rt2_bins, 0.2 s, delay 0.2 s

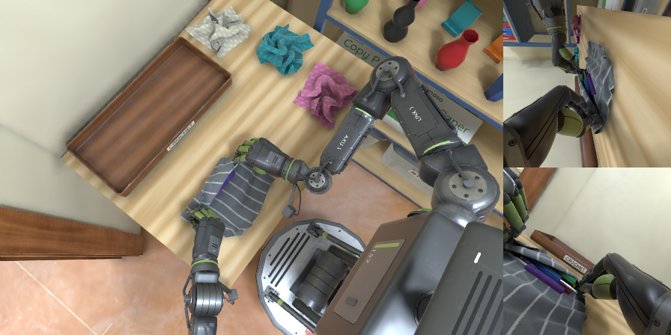R 466 -96 43, 66 15 -74, 74 9 67, 0, tips 15 42 125, 22 49 125, 4 49 127, -12 47 122, -27 49 109. L 456 100 39, 77 -7 -64, -1 99 -12, 0, tips 16 -42 123, 22 -56 125, 4 -54 125, -13 -50 122, -28 -52 110. Base. Camera 295 96 933, 14 -21 -97, -81 -59 1

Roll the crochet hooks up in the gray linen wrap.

0 128 128 128 128 128 128 255 128 116 131 129 137 131 127 135 129 128 133 128 128 132 128 128 128 128 128 128 128 254 128 128 128 128 128 128 128 128 128 128 128 128 128 128 128 128 128 128
